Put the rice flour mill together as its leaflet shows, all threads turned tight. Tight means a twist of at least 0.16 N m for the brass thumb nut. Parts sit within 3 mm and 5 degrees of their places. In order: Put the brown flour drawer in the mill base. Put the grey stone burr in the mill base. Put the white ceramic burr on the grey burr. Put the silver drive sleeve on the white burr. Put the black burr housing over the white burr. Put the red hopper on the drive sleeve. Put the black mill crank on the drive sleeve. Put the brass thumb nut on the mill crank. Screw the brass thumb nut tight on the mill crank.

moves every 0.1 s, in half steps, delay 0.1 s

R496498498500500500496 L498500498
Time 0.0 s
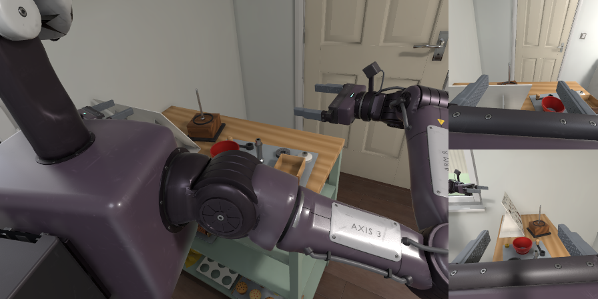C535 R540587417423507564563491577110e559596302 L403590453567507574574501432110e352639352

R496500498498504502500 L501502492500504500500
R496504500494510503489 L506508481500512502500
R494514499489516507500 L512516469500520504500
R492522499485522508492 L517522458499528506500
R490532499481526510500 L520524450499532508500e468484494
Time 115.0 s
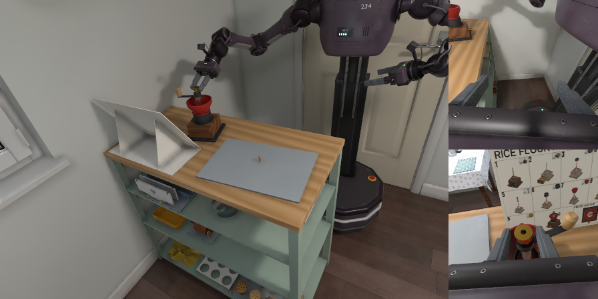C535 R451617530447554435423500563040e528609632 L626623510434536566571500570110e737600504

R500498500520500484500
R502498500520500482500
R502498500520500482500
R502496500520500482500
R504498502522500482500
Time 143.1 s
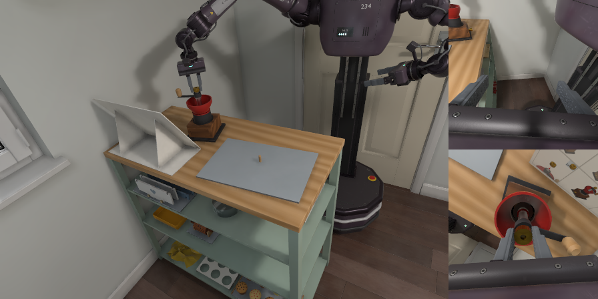C535 R452619531500600500400500501027e519529575 L626623510434536566571500570110e737600504

R504498502500606500500
R504498502500604500500
R504498502500604500500
R504498502500606500500e482532498
R504498502500606500500
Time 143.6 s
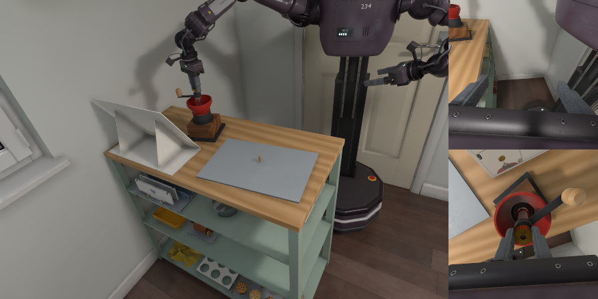C535 R452620531499600500447500585027e516534577 L626623510434536566571500570110e737600504

R504498502500604500500
R504498502500604500500e497512494
R504498502500606500500e501504492
R504498502500606500500
R504498502500606500500e501504490
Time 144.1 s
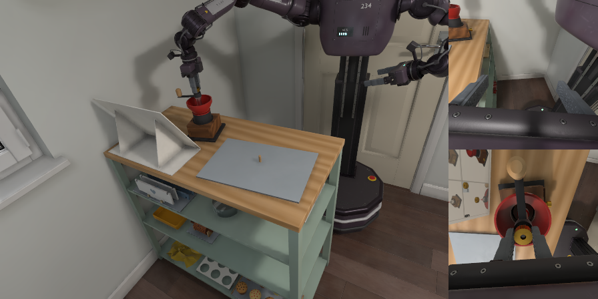C535 R452620531500600500543500590027e513538577 L626623510434536566571500570110e737599504

R504498502500604500500e505500494
R504498502500604500500e503502492
R504498502500606500500e501504492
R504498502500606500500e501502492
R506498503500606500500e501502492
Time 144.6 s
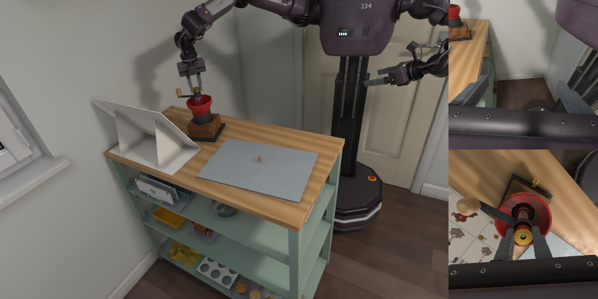C535 R452620531500600500597500523027e513539577 L626623510434536567571500570110e737600504

R506498503500606500500e501502492
R506498503500604500500e501504492
R506498503500604500500e501502492
R506498503500606500500e499504492
R506500503500606500500e499506494
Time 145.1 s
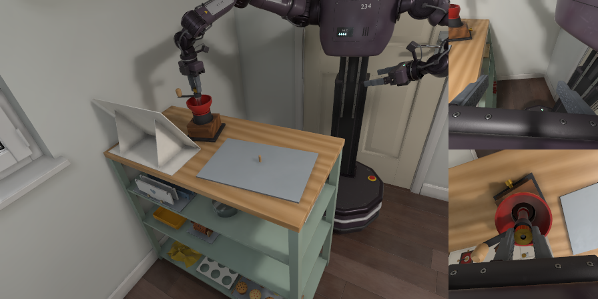C535 R452620531500600500565500424027e513539577 L626623510434536567571500570110e737600504

R506500503500606500500
R506500503500590500500
R506498503500548500500
hold
hold
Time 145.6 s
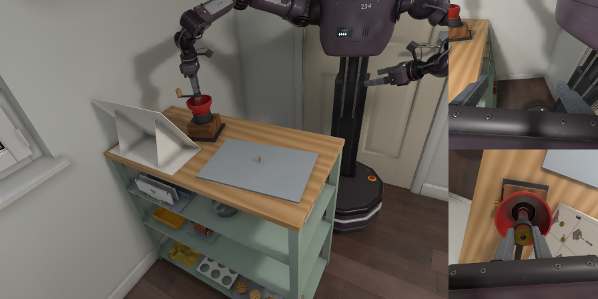C535 R451620531500600500489500401027e512541578 L626623510434536567571500570110e737600504

R506498503500500500510
R506498503500500500509
hold
hold
hold
hold
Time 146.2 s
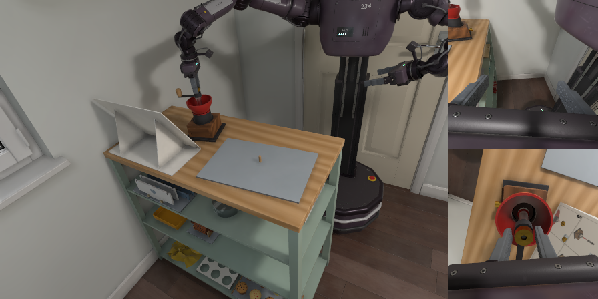C535 R452620532500600500488500401036e512541578 L626623510434536566571500570110e737600504

R502498500500496500500
R502500500500464500500
R502500502500422500500
R504496502500400500500
R504496502500394500500
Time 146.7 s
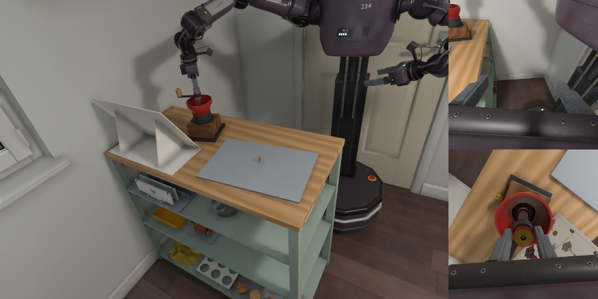C535 R452620532501600500527500404036e513540577 L626623510434536567571500570110e737600504

R504498502500394500500e515476488
R504498502500396500500
R502496502500396502500
R502498500500396502500
R504498500500396500500
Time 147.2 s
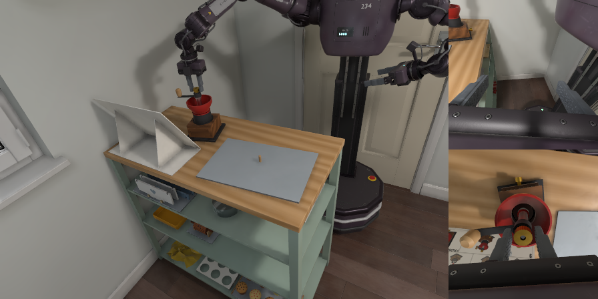C535 R452620532500600501596500471036e516533576 L626623510434536567571500570110e737600504

R502498502500396500500
R502498502500396500500
R502498502500396500500
R504498502498396500500e503498494
R502498502498396500500e496504500
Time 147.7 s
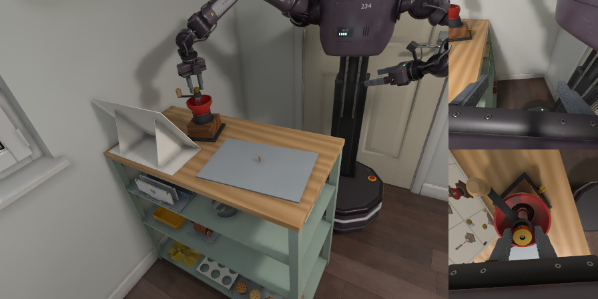C535 R452620532500600501576499564036e520528573 L626623510434536567571500570110e737600504

R502498502500394500500e498504498
R502498502500394502500e498504496
R502498500500396500500e500504496
R504498500500396500500e498504496
R504498502500394500500e498502496
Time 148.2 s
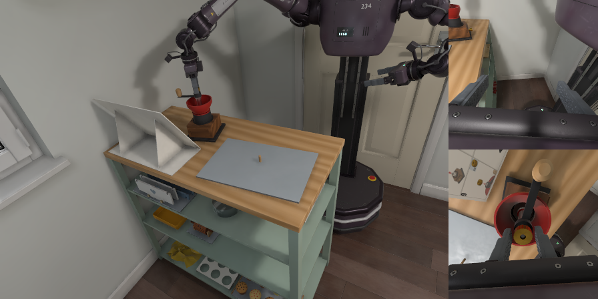C535 R452620531500600500487500599036e520528574 L626623510434536567571500570110e737600504

R502498502500394500500e500502496
R502498502500396500500e498504496
R504498502500396500500e498504496
R502498502500396500500e500504496
R502498502500394500500e501504494
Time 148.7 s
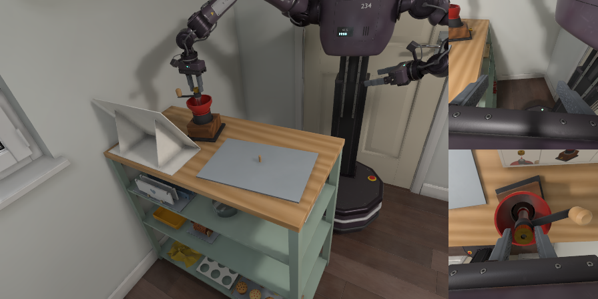C535 R452620532500600500414500552036e520528574 L626623510434536566571500570110e737600504

R502498500500394500500
R504498500500398500500e501502494
R504498502500432500500
R502498502498472500500
hold
